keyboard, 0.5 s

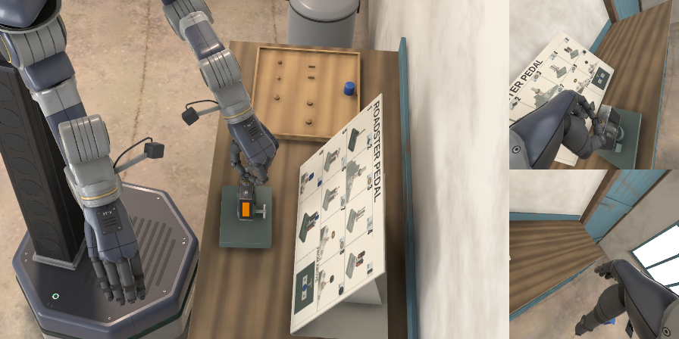R -197 1212 739, 0 100 0, 35 0 -94, 96, tips 15 -12 123, 21 106 124, 4 106 125, -13 107 122, -28 104 102. L 5 1376 1049, -5 100 -5, -69 0 73, 5, tips 22 -32 107, 18 -58 109, 6 -45 63, -10 -43 56, -22 -42 51. Base. Camera 1524, 1 79 61, 100 -1 0

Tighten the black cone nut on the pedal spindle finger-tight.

L> z8 thumb -2 8 1 index -2 -10 2 middle 0 2 6 ring 0 1 4 little 0 1 3
